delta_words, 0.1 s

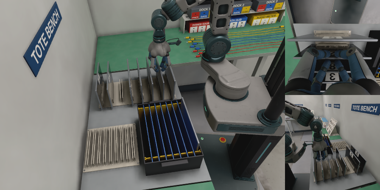R 47 638 846, 0 100 0, -62 0 -78, 24, tips 0 -21 157, 22 0 157, 0 22 157, -22 0 157. Base. Camera 795, -5 70 71, 100 7 0

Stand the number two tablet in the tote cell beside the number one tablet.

R right 1 down 1 away 1 close 9t500504500i496500500m500495500r504500500 B500500500
